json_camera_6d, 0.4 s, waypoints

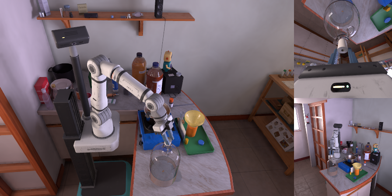R 115 215 964, 35 87 35, 58 -49 64, 32. Base. Camera 2037, 4 -77 -63
{"arm": {"position": [0.115, 0.215, 0.964], "rotation": [-0.732, 0.024, 0.681, 0.584, -0.493, 0.645], "gripper": 0.032}, "base": [0.000, 0.000, 0.000]}

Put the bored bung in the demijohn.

{"arm": {"position": [0.114, 0.229, 0.978], "rotation": [-0.736, 0.012, 0.677, 0.584, -0.494, 0.644], "gripper": 0.001}, "base": [0.000, 0.000, 0.000]}
